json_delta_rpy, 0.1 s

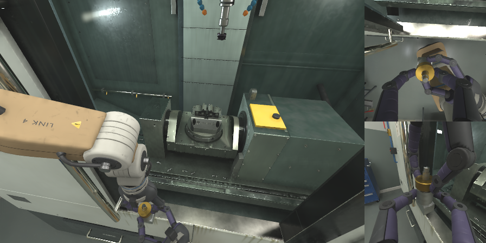R 306 31 1101, 82 55 -16, 55 -83 0, 28, tips 0 -23 145, 0 21 146. L 309 33 1133, 0 0 -100, -33 -94 0, 32, tips 0 24 145, 0 -24 146. Base. Head -15 40. Camera 96 -22 1628, 74 -20 -64, -26 -97 0

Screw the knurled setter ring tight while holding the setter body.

{"right": {"position": {"x": 0.5, "y": -0.7, "z": 0.1}, "rotation": {"roll": 0.1, "pitch": 0.3, "yaw": 4.0}, "grip": 0.10}, "left": {"rotation": {"roll": 0.0, "pitch": 0.1, "yaw": -4.8}, "grip": 0.14}}
